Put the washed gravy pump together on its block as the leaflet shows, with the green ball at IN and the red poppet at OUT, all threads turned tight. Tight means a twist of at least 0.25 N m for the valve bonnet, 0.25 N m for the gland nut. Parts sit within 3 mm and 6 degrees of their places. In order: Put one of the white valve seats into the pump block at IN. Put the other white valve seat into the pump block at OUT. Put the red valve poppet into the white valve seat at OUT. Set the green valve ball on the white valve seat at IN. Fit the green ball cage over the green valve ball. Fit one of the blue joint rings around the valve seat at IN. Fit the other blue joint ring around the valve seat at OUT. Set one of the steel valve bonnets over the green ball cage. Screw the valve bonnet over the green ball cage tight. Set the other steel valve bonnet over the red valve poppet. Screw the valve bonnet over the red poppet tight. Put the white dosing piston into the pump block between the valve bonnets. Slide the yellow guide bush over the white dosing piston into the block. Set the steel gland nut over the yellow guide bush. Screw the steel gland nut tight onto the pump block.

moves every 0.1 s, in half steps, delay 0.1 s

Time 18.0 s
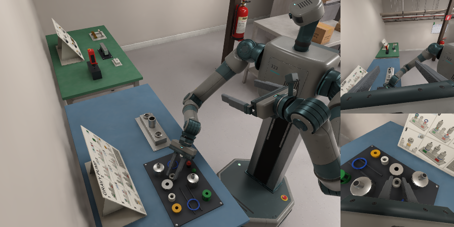C541 R500762434462576448419500559030e534735551 L559625426458531585588491547128e635674369

R498430512
R493416527
R483428560
R475450591500502500500
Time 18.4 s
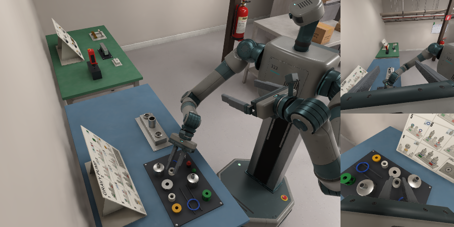C541 R498750438461576448419500559030e529730552 L559625426458531585588491547128e635674369

R468472616
R464484629
R462488635
R463492637
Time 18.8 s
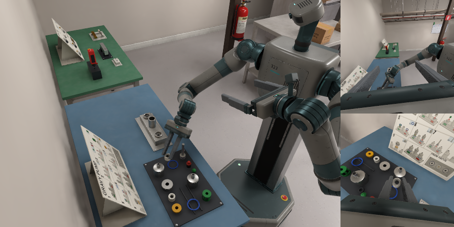C541 R492746459461576448420500560030e527726573 L558625426458531585588491547128e635674369

R463494637502502501500
R464494636
R463496631
R466496624
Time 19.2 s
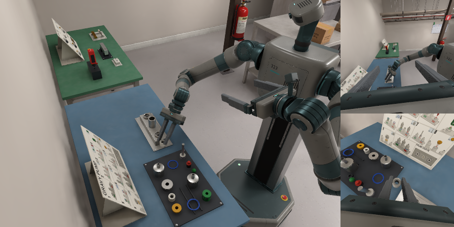C541 R486746482461576448420500560030e529716598 L558625426458531585588491547128e635674369

R471498607
R476496587
R485496561
R491496539e502462537
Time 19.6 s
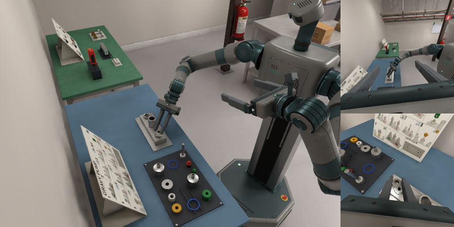C541 R481745498461576448420500560030e531704614 L558625426458531585588491547128e635674369

R497498520
R499498510
hold
hold
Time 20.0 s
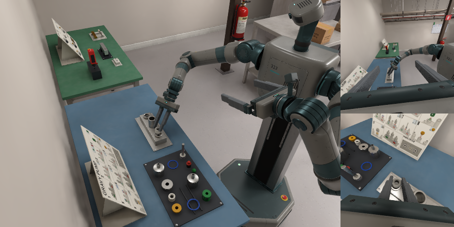C541 R480745501461576449420500560030e531701617 L558625426458531585588491547128e635674369

hold
hold
hold
hold
R504498499
hold
hold
R504498499
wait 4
R504502501
R504506499
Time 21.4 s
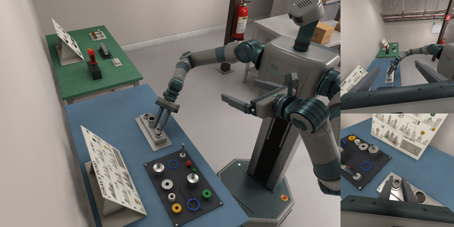C541 R480746501461576449420500561030e531701617 L558625426458531585588491547128e635674369

R504514499
R504520499
R502524501
R502524501
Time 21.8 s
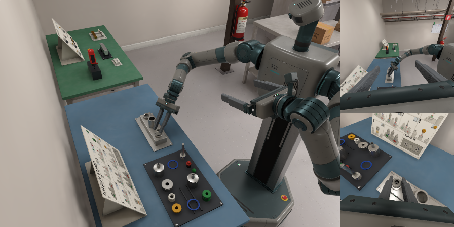C541 R481749501461576449420500560030e532702617 L558625426458531585588491547128e635674369

R503520499
R504516499
hold
R502502501500502500500
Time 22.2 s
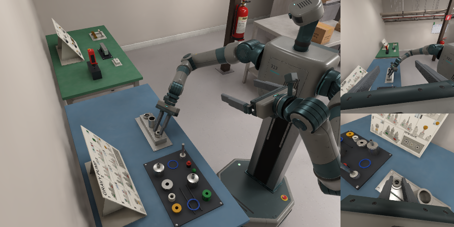C541 R481753500461576449420500560030e534705616 L558625426458531585588491547128e635674369

hold
R502498501
hold
hold
R504498501499500502513
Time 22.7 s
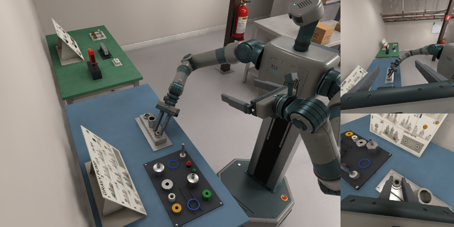C541 R481753500460576449421500561030e534705616 L558625426458531585588491547128e635674369

hold
hold
R503498499500500500500
R503490499
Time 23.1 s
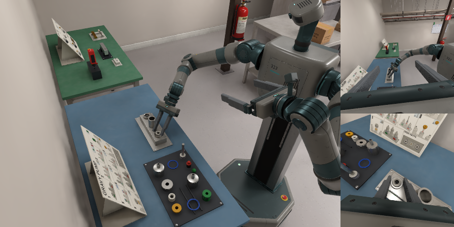C541 R481753501460576449421500561043e534705616 L558625426458531585588491547128e635674369

R503478499
R505460487500496500500
R510448465497488501500
R515444433497478503500
